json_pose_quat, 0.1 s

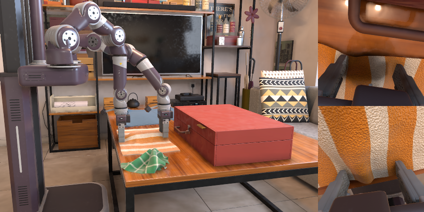R 303 -27 20, 0 0 -100, -7 -100 0, 80. L 521 -40 33, 0 0 -100, -6 -100 0, 80. Base. Camera 169 -1345 423, 24 95 -18, 97 -24 0
{"right": {"position": [0.303, -0.027, 0.020], "rotation": [0.001, 0.999, -0.037, 0.001], "gripper": 0.080}, "left": {"position": [0.521, -0.040, 0.033], "rotation": [0.002, -1.000, 0.028, 0.000], "gripper": 0.080}, "base": [0.000, 0.000, 0.000]}

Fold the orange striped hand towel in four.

{"right": {"position": [0.302, -0.027, 0.018]}, "left": {"position": [0.520, -0.040, 0.027]}}
